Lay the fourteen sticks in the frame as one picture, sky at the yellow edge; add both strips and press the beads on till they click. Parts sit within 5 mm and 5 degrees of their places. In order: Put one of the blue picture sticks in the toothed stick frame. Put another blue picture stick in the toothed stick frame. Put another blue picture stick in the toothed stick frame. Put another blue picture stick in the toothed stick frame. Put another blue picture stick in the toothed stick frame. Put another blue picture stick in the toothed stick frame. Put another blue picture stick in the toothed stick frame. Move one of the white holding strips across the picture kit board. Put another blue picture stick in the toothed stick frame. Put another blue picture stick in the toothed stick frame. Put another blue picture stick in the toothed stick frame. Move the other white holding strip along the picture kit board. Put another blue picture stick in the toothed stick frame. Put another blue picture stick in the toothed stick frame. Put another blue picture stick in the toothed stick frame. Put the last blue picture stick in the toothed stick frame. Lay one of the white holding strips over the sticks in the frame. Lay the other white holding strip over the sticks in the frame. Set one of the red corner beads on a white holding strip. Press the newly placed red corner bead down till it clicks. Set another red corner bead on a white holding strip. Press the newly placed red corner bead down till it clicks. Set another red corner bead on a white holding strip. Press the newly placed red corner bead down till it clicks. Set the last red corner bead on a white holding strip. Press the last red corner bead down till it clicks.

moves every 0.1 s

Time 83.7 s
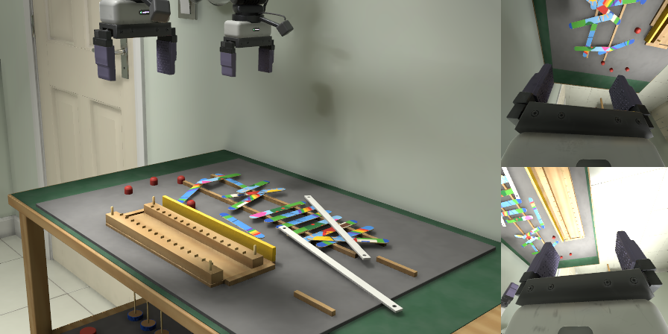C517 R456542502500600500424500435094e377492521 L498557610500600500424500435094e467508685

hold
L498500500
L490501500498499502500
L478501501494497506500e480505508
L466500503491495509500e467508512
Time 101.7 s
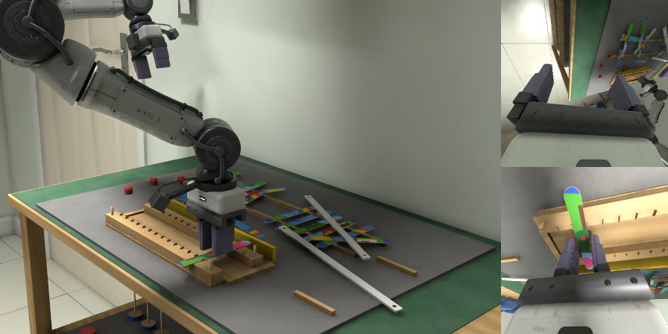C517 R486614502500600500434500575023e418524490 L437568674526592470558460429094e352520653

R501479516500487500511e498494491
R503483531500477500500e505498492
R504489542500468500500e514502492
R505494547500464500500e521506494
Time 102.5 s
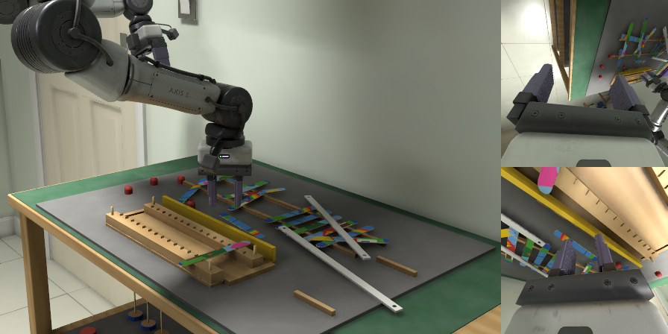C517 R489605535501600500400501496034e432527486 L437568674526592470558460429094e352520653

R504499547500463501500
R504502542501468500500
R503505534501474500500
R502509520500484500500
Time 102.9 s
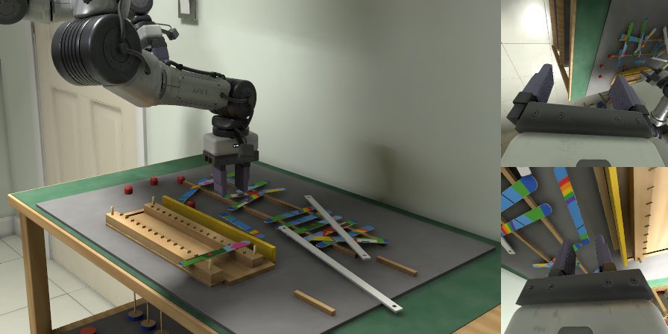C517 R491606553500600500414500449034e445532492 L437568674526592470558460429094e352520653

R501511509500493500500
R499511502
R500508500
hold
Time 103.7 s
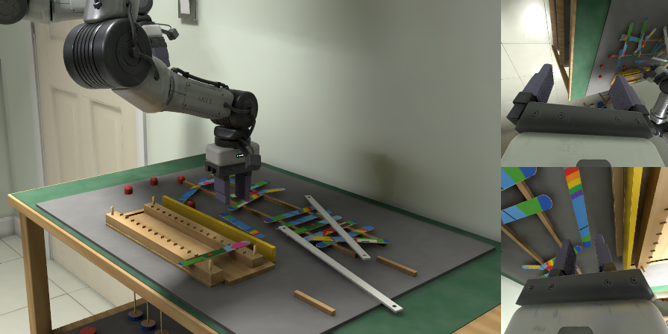C517 R492612554500600500417500444034e447533494 L437568674526592470558460429094e352520653

R511518484500501500500e511499495
R511520483
R508519488
R504514495
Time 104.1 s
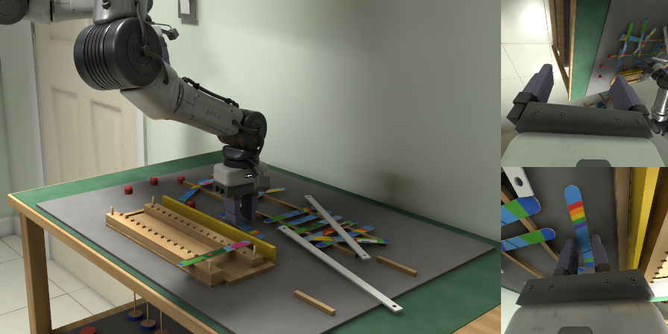C517 R496619548500600500417500445025e451533493 L437568674526592469558460429094e352521653

R501510499
R500506500
R500503500
R500502500
R500502500500500500489
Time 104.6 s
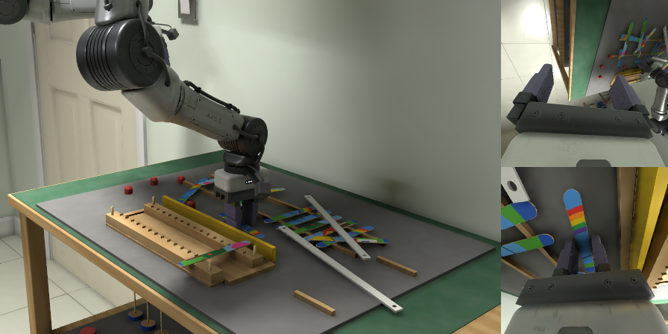C517 R496622548500600500417500445025e451533495 L437568674526592470558460429094e352520653

hold
hold
hold
hold
hold
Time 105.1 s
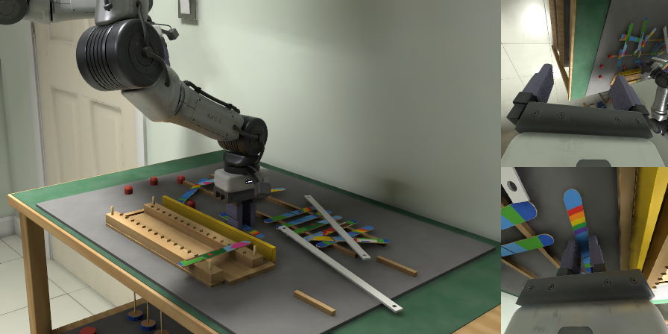C517 R496622548500600500417500445017e451533495 L437568674526592469558460429094e352521653

R500495500
R500487500
R500476500
R498468500500498500500
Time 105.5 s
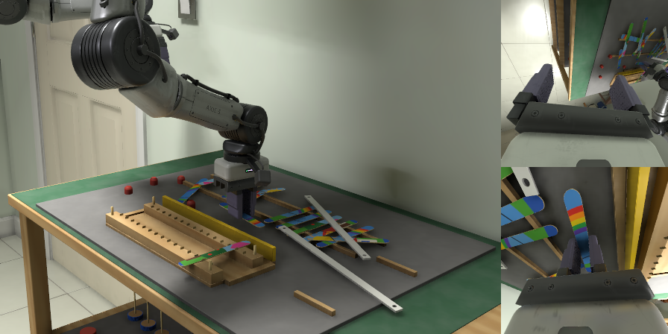C517 R496615548500600500417500445017e450532492 L437568674526592469558460429094e352521653

R491468498500489500500
R481473496500479500500e503487473
R473482494500470500500e507485472
R468490494500464500500e508485474
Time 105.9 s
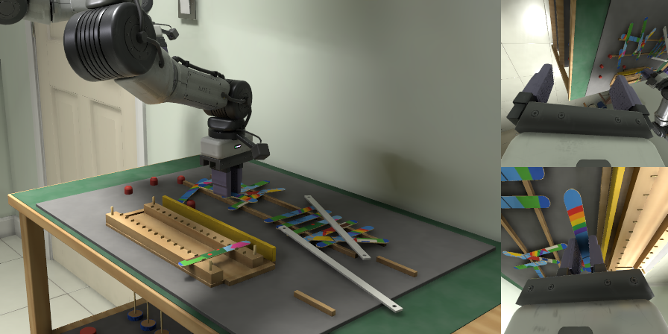C517 R489605547500600500435500424017e451527482 L437568674526592469558460429094e352520653

R465496494500462500500e509486477
R465498494500461501500
R466499493500461501500
R467500493500462500500
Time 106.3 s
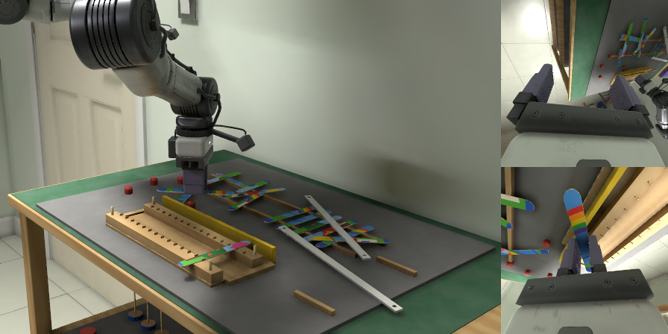C517 R473604543500600500495500400017e455522473 L437568674526592469558460429094e352520653

R466501493500462500500
R466502494500462500500
R467504494500463500500
R470507494500466501500e510498499
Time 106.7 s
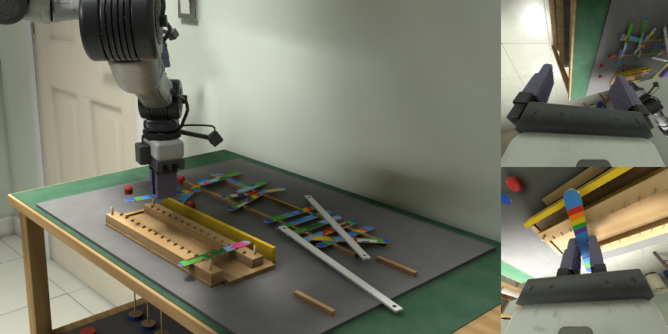C517 R458605541500600500549500413017e457519469 L437568674526592469558460429094e352520653

R478512496500475501500e508502503
R487515497500485500500
R494514499500493500500
R498512500
